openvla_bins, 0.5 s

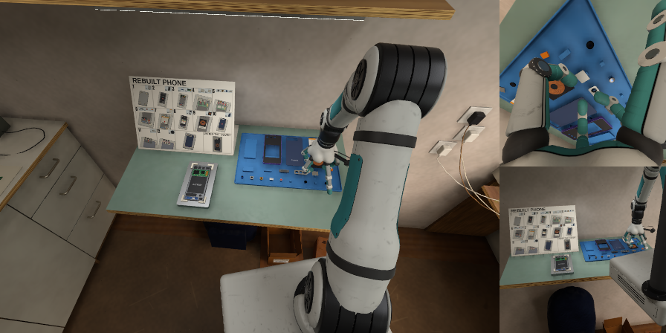R 261 6 961, 0 59 81, -100 -7 5, 38, tips 0 -27 132, 113 -36 129, 15 22 132, -16 21 132, -107 -35 135. Base. Camera 817, 0 -61 -80

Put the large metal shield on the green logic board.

127 132 133 128 128 128 52 128 131 128 128 128 128 127 126 128 129 126 128 126 127 126 128 128 128
